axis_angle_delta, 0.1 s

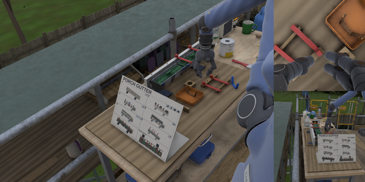R 168 -954 118, 1 1 -100, 100 2 1, 22, tips 0 -23 177, 15 22 178, -15 21 178. Base. Camera 348 389 1050, 15 -78 -61, -99 -9 -13

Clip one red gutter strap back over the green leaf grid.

position: -0.5 -0.1 -3.1; rotation: -0.17 0.13 0.98 3.1; gripper: 2.1; thumb: 0.0 0.0 0.0; index: 0.0 0.0 0.0; middle: 0.0 0.0 0.0
